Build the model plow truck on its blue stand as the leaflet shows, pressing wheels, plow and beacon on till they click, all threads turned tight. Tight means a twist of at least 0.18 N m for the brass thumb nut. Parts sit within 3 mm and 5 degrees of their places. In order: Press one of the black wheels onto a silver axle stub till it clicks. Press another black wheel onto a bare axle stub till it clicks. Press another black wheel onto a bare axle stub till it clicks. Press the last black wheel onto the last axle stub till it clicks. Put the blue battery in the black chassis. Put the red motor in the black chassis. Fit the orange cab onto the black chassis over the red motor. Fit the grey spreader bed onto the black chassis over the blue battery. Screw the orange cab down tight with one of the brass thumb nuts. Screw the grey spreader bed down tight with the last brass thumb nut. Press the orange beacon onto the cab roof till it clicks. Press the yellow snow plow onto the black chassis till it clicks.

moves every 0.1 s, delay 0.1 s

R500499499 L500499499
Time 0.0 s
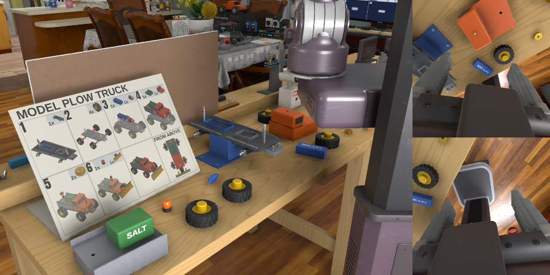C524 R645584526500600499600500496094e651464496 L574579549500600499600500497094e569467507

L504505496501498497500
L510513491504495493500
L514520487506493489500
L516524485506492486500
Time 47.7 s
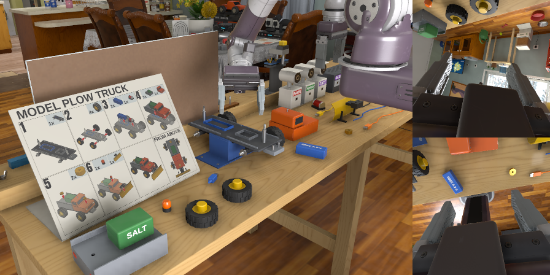C524 R597572540501600499573500569094e621451524 L523588478497564423600503499092e552501486

L500514488519499504500
L500513488518498504500
L500512489518498504500
Re501500500 L500512489519499504500e503482477
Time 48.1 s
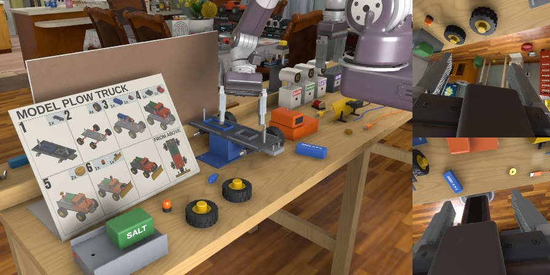C524 R597572540501600499573500569094e621451524 L523594473494582443599509503092e554493475

Re501501500 L500512488519499504500e500481480
Re501500500 L500512489519498504500e497483481
Re501500500 L500512489519498504500e497487481
L499511489518498503500e497492479
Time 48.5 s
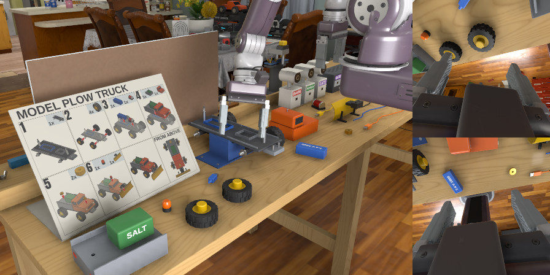C524 R597572540501600499573500569094e621451524 L523600468490594469599514509092e554486465

Re500499500 L500511489518498503500e496494479
L500511489519498503500
L501511490519498503500
L500510489519498503500
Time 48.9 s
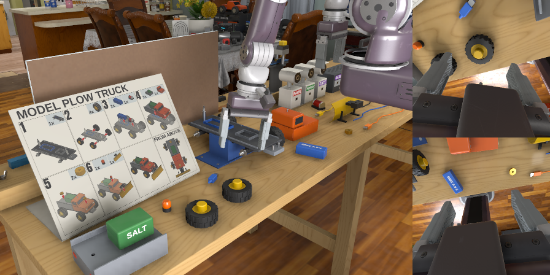C524 R597572540501600500573500569094e621451524 L523606463486599496598514517092e552483456

Re501500500 L500510489519499503500e475504477
Re502500500 L499510489518499502500e470508474
L498510488518498502500e474514468
L500509489519498502500e478518462
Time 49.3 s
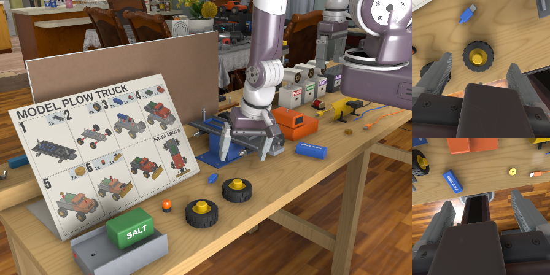C524 R597572540501600499573500569094e621451524 L522610458483596524597512523092e543486445

L501509489519498502500e481522458
L501509488518498501500
L500508488518498501500
L501508488518498501500
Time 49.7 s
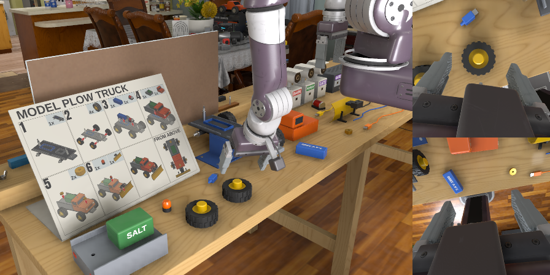C524 R597572540501600500573500569094e621451524 L522615453480585549596506528092e534495427

L501507489516498501500
L501505491513499501500
L502502495507500501500
L502500499502500500500
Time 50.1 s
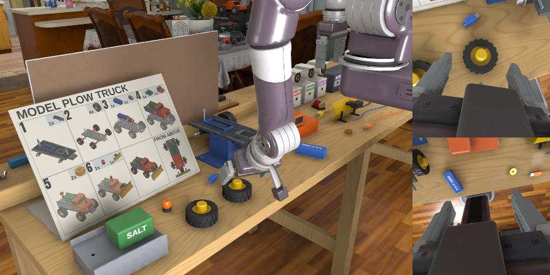C524 R596572540501600500573500569094e621451524 L522617449478571567595500531092e532507409

hold
hold
L497510508
L495520516
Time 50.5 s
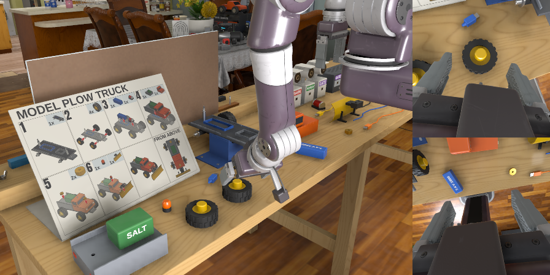C524 R597572540501600500573500569094e621451524 L522618450478571567595500531092e532508408

L496522517
L496521515
L497520513
L498517511
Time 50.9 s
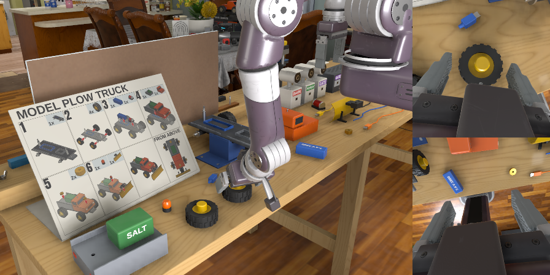C524 R596572540501600500573500569094e621451524 L519628457478571567595500531092e528517414

L499510506
L501503502
hold
hold
